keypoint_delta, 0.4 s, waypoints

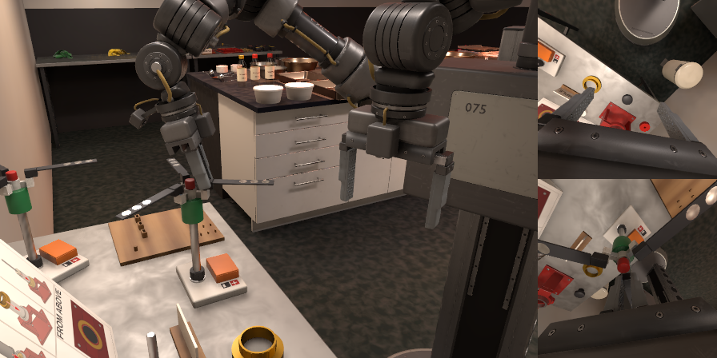R -115 289 685, 27 96 -2, 7 0 100, 13. L 155 242 492, 0 100 0, 76 0 -65, 110. Base. Camera 522, 0 39 92, 100 0 0

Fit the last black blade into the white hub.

R500500500499500489500500511 L500500500 B500500500
